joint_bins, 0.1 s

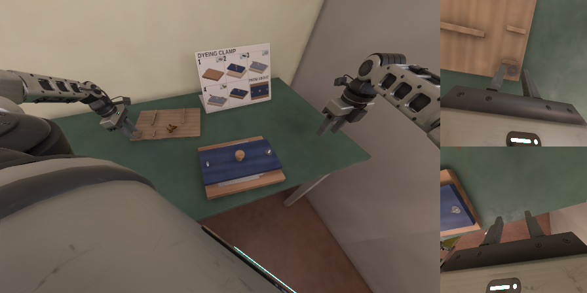R joints 84 0 -84 30 82 -88 -17, 604 -80 151, -1 0 -100, 73 -68 -1, 46. L joints 70 94 -110 67 -50 55 -99, 273 617 36, 17 -23 -96, -81 -59 0, 35. Torso joints 452. Base. Head 33 52. Camera 103 41 518, 52 33 -79, 54 -84 0

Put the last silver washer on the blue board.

128 128 128 129 128 128 128 107 128 128 135 140 96 131 153 80 128 128 128 128 128 128
